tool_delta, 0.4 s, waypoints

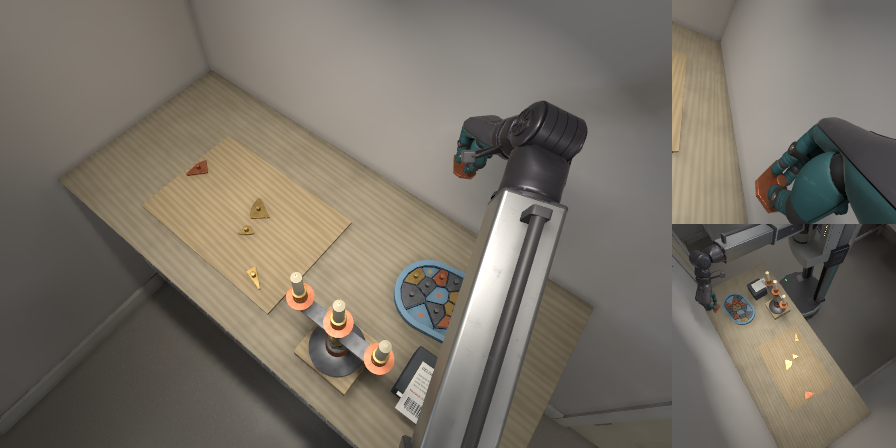R 248 589 463, 0 100 1, -13 -1 99, 8, tips 15 37 122, 24 62 123, 7 59 123, -8 30 72, -17 31 65. Base. Camera 971, 1 87 49, 100 -1 0

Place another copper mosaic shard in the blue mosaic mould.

R498502534500500490496t500503499i500500500m500497499r500500499l501500500 B500500500
